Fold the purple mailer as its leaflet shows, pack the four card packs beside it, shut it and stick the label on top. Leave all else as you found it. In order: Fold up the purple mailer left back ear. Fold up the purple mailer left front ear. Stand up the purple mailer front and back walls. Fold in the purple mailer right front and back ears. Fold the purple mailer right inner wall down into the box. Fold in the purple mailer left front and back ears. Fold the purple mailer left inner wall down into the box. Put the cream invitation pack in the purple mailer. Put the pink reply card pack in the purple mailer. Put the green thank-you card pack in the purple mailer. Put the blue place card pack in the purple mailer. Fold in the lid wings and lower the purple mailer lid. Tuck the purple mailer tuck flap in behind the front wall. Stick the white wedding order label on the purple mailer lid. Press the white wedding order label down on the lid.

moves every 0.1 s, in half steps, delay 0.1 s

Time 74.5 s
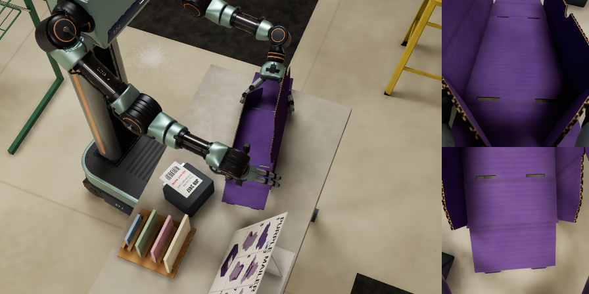C558 R504924482516594531596492475126t500404632i512596634m488596634e427868506 L523929552479550416403502525126t500585639i512415639m488424645e466891639

R506504532
R501500511
hold
hold
hold
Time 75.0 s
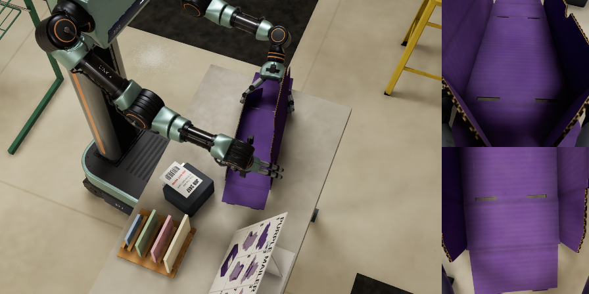C558 R506925489515594532597493475126t500407635i512596634m488596634e428869510 L523929552479550416403501525126t500585639i512415639m488424645e466891639

hold
R500498500
hold
R499498502
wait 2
Rt500514508i500473512m500474512
Rt500529511i500466513m500466513
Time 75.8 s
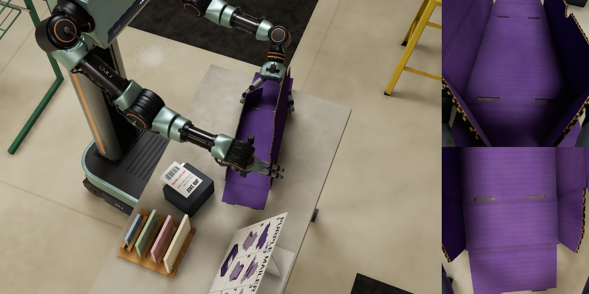C558 R507925489515594532596493475126t500408635i512595635m488595635e429869510 L523929552479550416403501525126t500585639i512415639m488424645e466891639

hold
Rt500506504i500493503m500482503
Rt500496501i500501501m500487500
Rt500498501i500497501m500501500
Rt500516504i500487502m500496501
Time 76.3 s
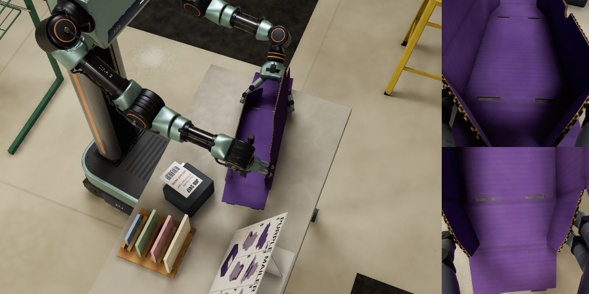C558 R507925489515594532597493475122t500426645i512570647m488559646e429869510 L523929552479550416403502525126t500585639i512415639m488424646e466891639

Rt500530505i500477503m500487502
Rt500536504i500472503m500474502
Rt500526502i500474502
Rt500519497i500474498m500482498
Rt500515494i500477496m500486497
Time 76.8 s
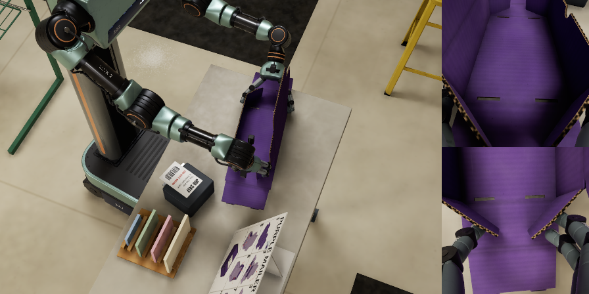C558 R507925489515594532596493475064t500460651i512545649m488538649e429869510 L523929552479550416403502525126t500585639i512415639m488424646e466891639

Rt500517492i500480494m500485495
Rt500516492i500483495m500487494 L497504501
Rt500509496i500490494m500492491
Rt500497500i500501500m500504499
Rt500488503i500509502m500514505
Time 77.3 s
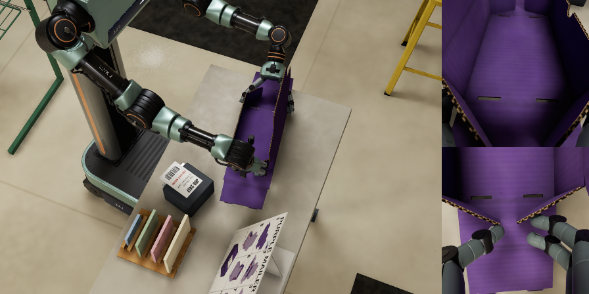C558 R507925489515594532596493475024t500480642i512524643m488519639e429869510 L523929552478550416403502526126t500586638i512415639m488424646e466891639

R499498504500500500500t500485503i500513503m500517507
R502496513500506500500t500487502i500512502m500513504
R504494525500514500500t500495496i500499490m500497490
R504494531501516498500t500487500i500509500m500508500
R504494531501516498500t500487501i500510502
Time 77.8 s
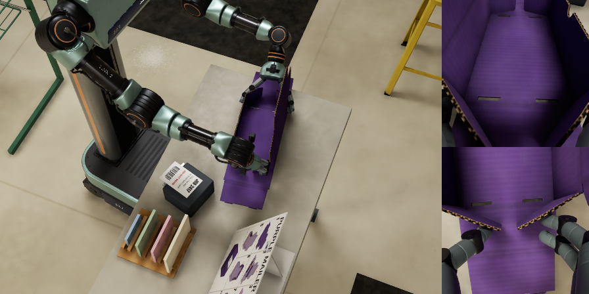C558 R508925492517594531595493468052t500464643i512534641m488532641e427872514 L523929552479550416403502526126t500586638i512415639m488424646e466891639

Rt500487502i500511505m500511505
R501498511502502501500t500492501i500507503
hold
Rt500497500
R497498501500500500500t500498500 L498498499500500500500
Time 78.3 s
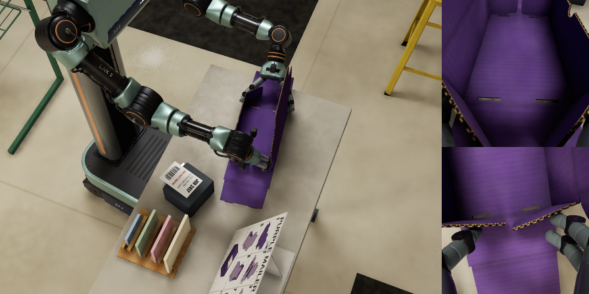C558 R508924495519594530593493463076t500452645i512547647m488543646e427873515 L523929552478550416403502526126t500587638i512415639m488424646e467891640

Rt500499500i500499500
Ri500498500
Rt500501500
Rt500502500i500497499
Rt500503500i500496499
R499498504t500503500i500496499 L494500500500498500500
R498498506502502501500t500504500i500496499 L491500501
